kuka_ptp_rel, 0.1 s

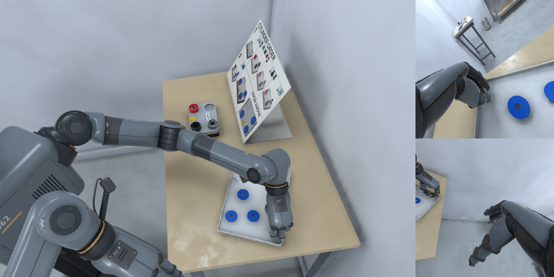R joints 82 44 -46 121 65 -111 82, 505 -3 309, 0 0 -100, 100 0 0, 96, tips 17 -13 122, 29 106 123, 6 107 125, -18 107 121. L joints 43 44 -18 73 76 -77 -41, 678 293 29, 0 0 -100, -57 82 0, 7, tips 17 -36 124, 25 -61 125, 6 -57 124, -13 -40 62. Torso joints 609. Base. Camera 725 -72 915, -34 53 -78, 89 45 -9

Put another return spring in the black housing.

R: PTP_REL {A1 0.05, A2 -0.06, A3 -0.05, A4 -0.06, A5 -0.01, A6 -0.01, A7 0.01}
L: PTP_REL {A1 -0.24, A2 1.31, A3 1.08, A4 2.11, A5 0.70, A6 -1.55, A7 1.23}
L: GRIP(0.0)
